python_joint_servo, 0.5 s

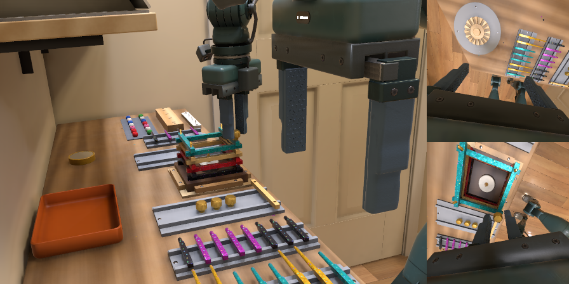R joints 111 43 -123 101 -78 69 109, 466 -220 99, 0 0 -100, -84 -54 0, 27. L joints 111 36 -110 81 -72 86 -138, 533 207 201, 0 0 -100, 0 -100 0, 110. Torso joints 367. Base. Camera 695 470 322, -25 -91 -32, -96 28 -6
right.servo_j([1.936, 0.751, -2.155, 1.770, -1.361, 1.211, 1.905])
right.gripper.move(0.027)
left.servo_j([1.944, 0.621, -1.919, 1.422, -1.255, 1.497, -2.403])
left.gripper.move(0.110)
torso.move(0.367)
base.move(0.000, 0.000, 0.000)

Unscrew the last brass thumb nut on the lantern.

right.servo_j([1.975, 0.731, -2.211, 1.774, -1.334, 1.173, 2.702])
right.gripper.move(0.011)
left.servo_j([1.943, 0.621, -1.920, 1.423, -1.256, 1.496, -2.403])
